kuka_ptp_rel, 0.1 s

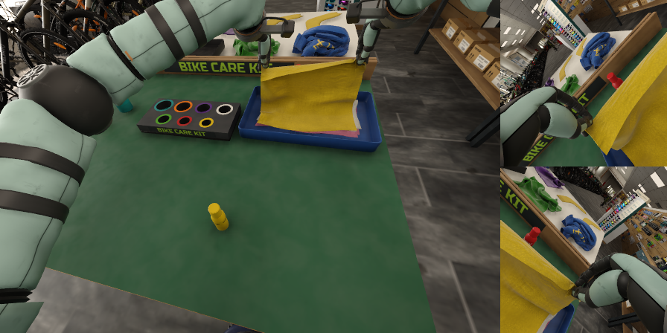R joints 125 48 -87 67 -125 76 -149, 760 -108 142, 10 0 -100, 100 0 10, 0, tips 16 39 103, 18 53 104, 4 41 105. L joints 112 46 -65 68 87 -88 75, 760 113 124, 10 0 -100, -100 0 -10, 0, tips 16 -46 100, 18 -52 104, 4 -37 103. Torso joints 81. Base. Camera 273 21 358, 58 20 -79, 21 -97 -9

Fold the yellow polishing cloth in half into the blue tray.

R: PTP_REL {A1 -0.60, A2 -0.40, A3 -0.13, A4 -0.45, A5 -0.65, A6 -1.03, A7 0.51}
L: PTP_REL {A1 -0.34, A2 -0.60, A3 -0.09, A4 -0.94, A5 -1.19, A6 1.17, A7 -0.65}
